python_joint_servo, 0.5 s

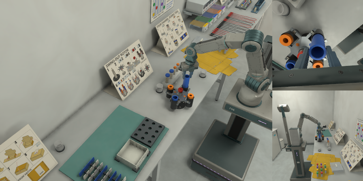R joints 22 24 -59 114 24 54 38, 210 -408 1010, -1 -2 -100, -77 64 -1, 40. Torso joints 512. Base. Camera 1440 39 2083, -59 -42 -69, -57 82 -1
arm.servo_j([0.379, 0.417, -1.021, 1.985, 0.425, 0.950, 0.658])
arm.gripper.move(0.040)
torso.move(0.512)
base.move(0.000, 0.000, 0.000)

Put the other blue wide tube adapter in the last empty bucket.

arm.servo_j([0.478, 0.515, -0.908, 2.053, 0.549, 0.809, 0.557])
arm.gripper.move(0.034)
